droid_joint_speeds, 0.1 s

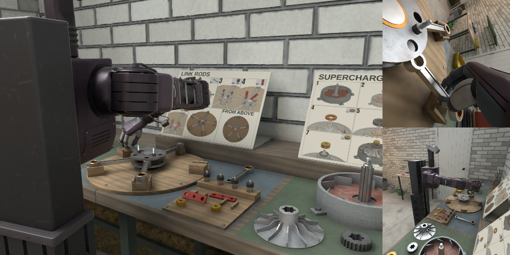R joints 83 9 -97 65 132 -64 -113, 492 117 59, 20 35 -92, -83 55 3, 10, tips 12 29 105, 20 51 105, 5 52 105, -8 36 47, -18 35 42. Torso joints 634. Base. Camera -526 -510 384, 92 34 -22, 35 -94 -1

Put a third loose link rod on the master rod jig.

[-0.02, -0.04, 0.01, -0.09, 0.00, -0.03, -0.03, 1.00, 0.000, 0.000, 0.000, 0.000, 0.000, 0.000, 0.000, 0.000, 0.000, 0.000, 0.000, 0.000, 0.000, 0.000, 0.000, 0.000, 0.000, 0.000, 0.00]
